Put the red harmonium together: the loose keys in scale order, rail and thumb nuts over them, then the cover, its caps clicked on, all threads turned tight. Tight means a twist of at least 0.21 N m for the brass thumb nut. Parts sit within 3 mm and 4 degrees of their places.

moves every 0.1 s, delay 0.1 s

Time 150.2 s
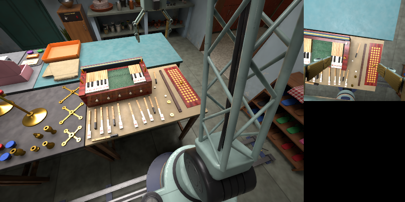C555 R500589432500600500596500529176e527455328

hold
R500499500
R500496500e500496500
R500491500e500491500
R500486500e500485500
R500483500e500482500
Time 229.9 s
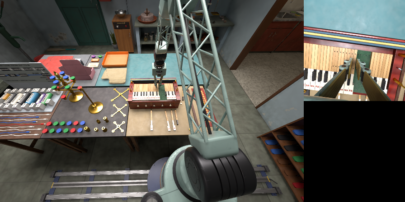C555 R514707443500600500600500502022e522517392

hold
hold
R500497500
R500493500
R501488498
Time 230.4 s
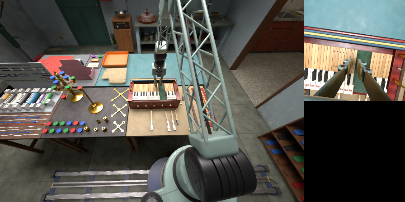C555 R514707443500600500600500503022e522516391

R504484495
R510485486
R518491474
R526498464
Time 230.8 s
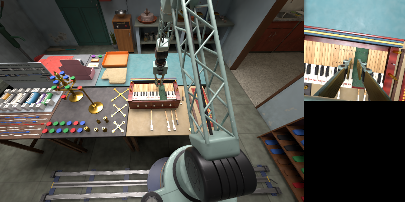C555 R518701437500600501600500503022e525509387

R532501457
R535501454
R535501452
R534502452
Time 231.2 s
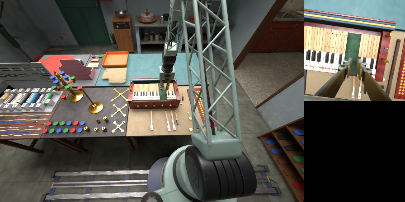C555 R532701419499600502600501503022e535503384

R534502452
R534505453
R534510454
R532518455
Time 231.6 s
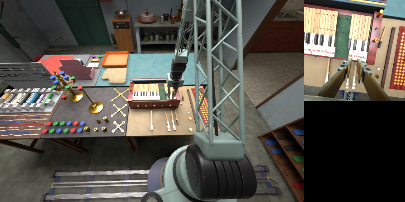C555 R546703399500600502600500503022e546501383

R529527458
R525537465
R522546473
R515549481
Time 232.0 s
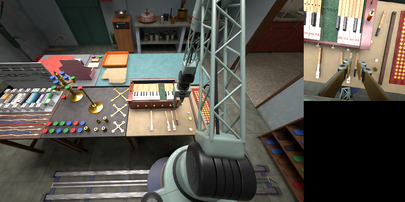C555 R556715385499600501600501503022e555510389

R508549489
R503542495
R501530498
R500516499
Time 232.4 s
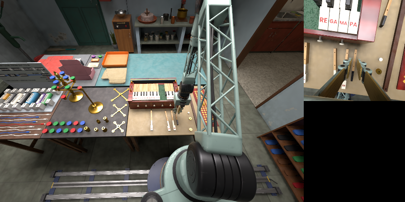C555 R559734381499600500600501503022e562531400

R500506500
hold
hold
hold
R500506500
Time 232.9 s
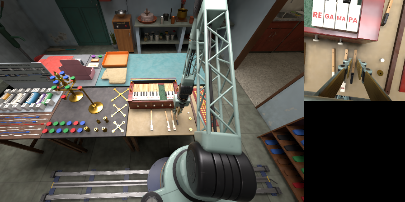C555 R559736381500600500600500503022e561536402

R500512500
R500514500
R500511499
R500506499
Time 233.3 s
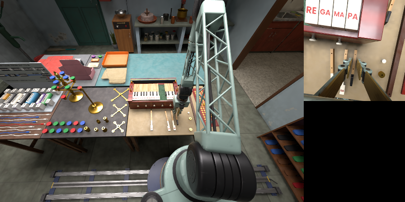C555 R559741381500600500600500503022e561541404

hold
hold
R500499500500500500478
hold
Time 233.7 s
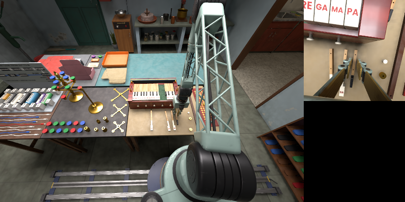C555 R559742381500600500600500503022e562542405

hold
hold
hold
hold
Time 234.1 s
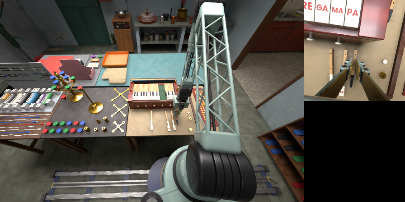C555 R559742381500600500600500503011e562541404

R500499500
R500490500
R500479500
R500464500
R499453500
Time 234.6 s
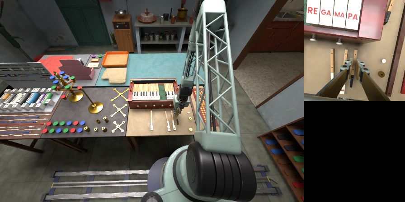C555 R559736381500600500600500503011e561533401

R499446502
R497444504
R493446511
R486450520
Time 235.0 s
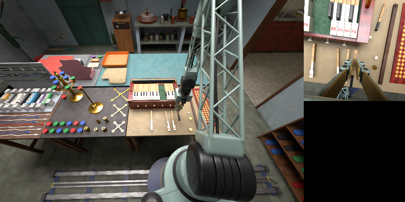C555 R559716382500600501600500503011e559514391

R478461532
R473474541
R469487547
R468495549
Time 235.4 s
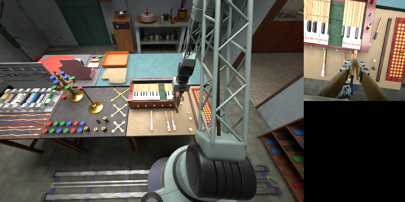C555 R549699396500600499600500502011e547497380

R466500550
R465501549
R466500549
R466500549
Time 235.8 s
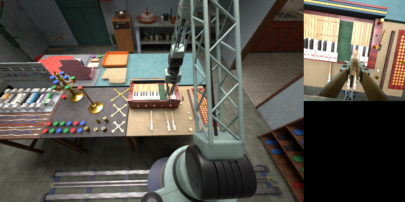C555 R535698416501600498600499503011e536502383

R467501549
R467501547
R472502540
R478504532
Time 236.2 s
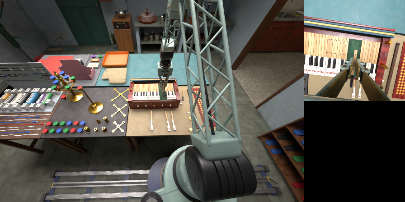C555 R524698433501600498600499503011e529507386

R486508520
R494511509
R498509503
hold
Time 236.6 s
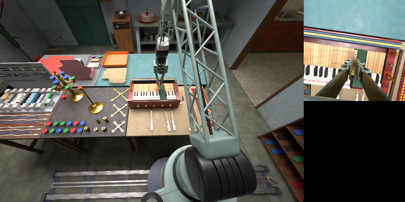C555 R517702443500600499600500503011e525513390

hold
hold
hold
R501502500
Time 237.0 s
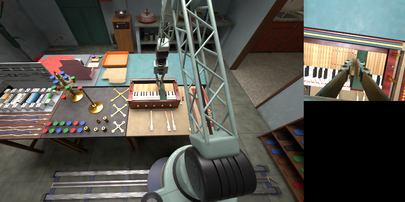C555 R517702443500600500600500503011e525513389

R501504500
R500506500
R500506500
R500505500
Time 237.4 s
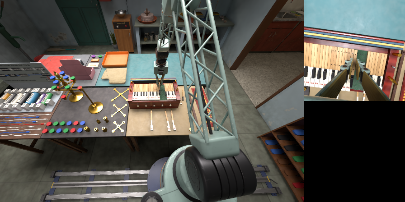C555 R517704443500600500600500503011e525514390

R500505500
R500504499
R500504500
R500504500
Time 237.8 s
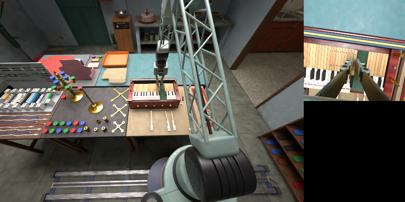C555 R517706443500600500600500503011e525515391

R499504500
R499503500
hold
hold
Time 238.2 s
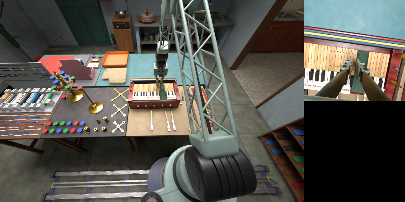C555 R517707443500600500600500503011e525517392

R500500500500500500511
hold
hold
hold
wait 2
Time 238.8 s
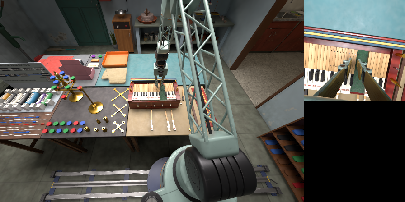C555 R517707443500600500600500503022e525517392

R500499500
R500495500
R500491499
R498488494
R496488486
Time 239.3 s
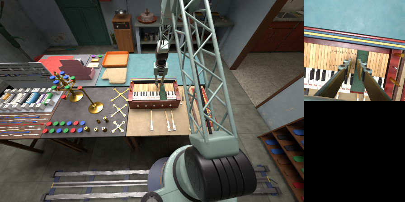C555 R517705443500600500600500503022e525514390

R492492472
R487495460
R484497449
R483497445
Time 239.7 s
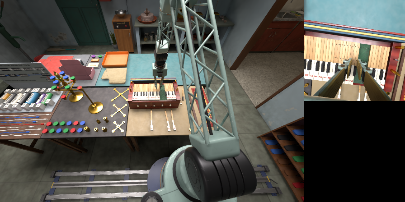C555 R513702432500600501600500503022e522509386

R483498443
R483501443
R483506443
R484512445
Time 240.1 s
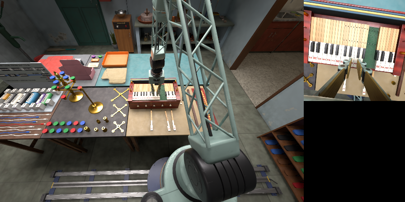C555 R506701406500600502600500503022e511501379

R485522449
R486533454
R489543463
R491550473
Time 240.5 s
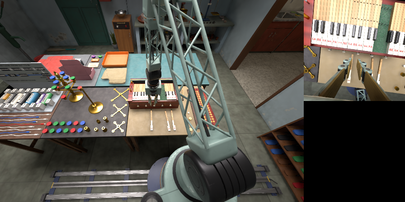C555 R500709388500600501600500503022e503507380

R494551484
R498548491
R500536496
R500524499
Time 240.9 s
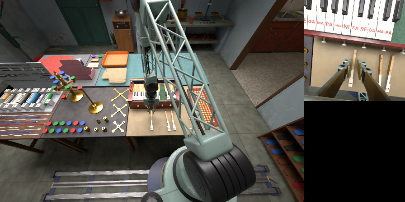C555 R498730379501600500600499503022e493528390

R500511500
hold
hold
hold
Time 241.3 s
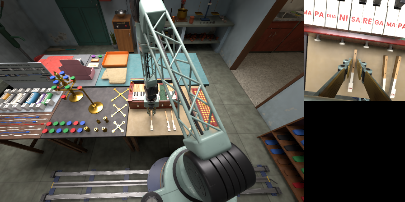C555 R498737379500600500600500503022e493535393

R500506500
R500512500
R500514500
R500511500
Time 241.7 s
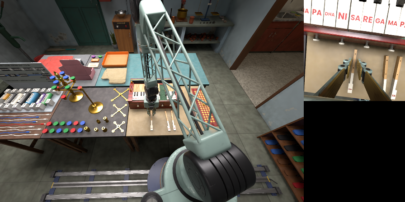C555 R498740379500600500600500503022e492539394

R500505500
hold
hold
R500500500500500500478
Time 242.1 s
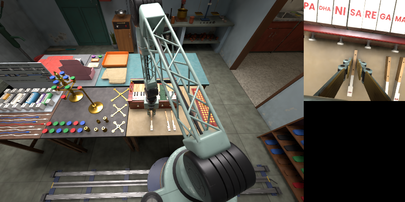C555 R498742379500600500600500503022e492540395

hold
hold
hold
hold
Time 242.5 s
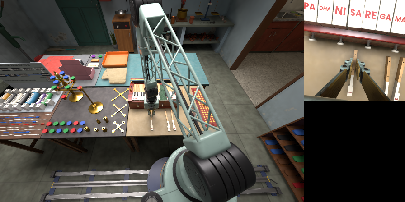C555 R498742379500600500600500503011e492540395

hold
R500495500
R500485500
R500471499
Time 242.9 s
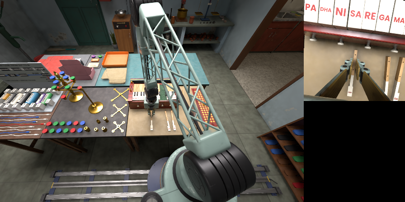C555 R498739379500600500600500503011e492537394

R500458500
R500450500
R500445500
R501445503
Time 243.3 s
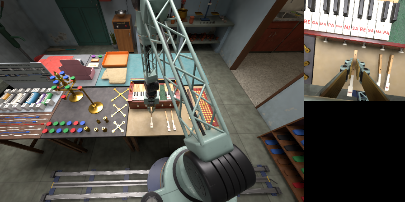C555 R498722379500600501600500503011e494523388

R503448509
R507459520
R512472534
R516484546
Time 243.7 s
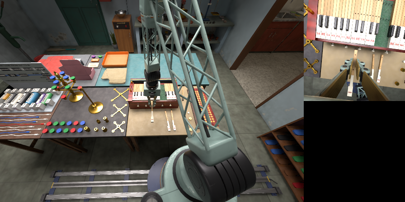C555 R500702387500600500600500503011e504500376

R519491553
R520494556
R520495555
R520495555
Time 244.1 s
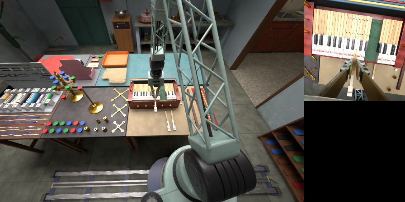C555 R507699406499600498600501503011e513500378

R521496555
R520496555
R520496553
R517498547
